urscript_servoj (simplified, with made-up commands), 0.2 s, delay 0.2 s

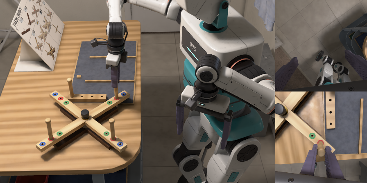R joints 105 43 -96 116 -83 90 -75, 408 -170 142, 5 -4 -100, -55 -84 1, 21. L joints 169 74 -132 111 -60 115 -102, 310 391 321, 0 0 -100, 67 -74 0, 128. Torso joints 381. Base. Camera 789 1193 1287, -25 -72 -65, -94 35 -3
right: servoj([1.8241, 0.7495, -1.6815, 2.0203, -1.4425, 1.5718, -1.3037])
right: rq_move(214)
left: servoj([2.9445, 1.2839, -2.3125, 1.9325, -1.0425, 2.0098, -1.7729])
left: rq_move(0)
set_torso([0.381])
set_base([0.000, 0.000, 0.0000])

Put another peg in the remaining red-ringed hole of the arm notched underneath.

right: servoj([1.8235, 0.7529, -1.6783, 2.0177, -1.4441, 1.5670, -1.3083])
right: rq_move(192)
set_base([0.000, 0.000, -0.0001])
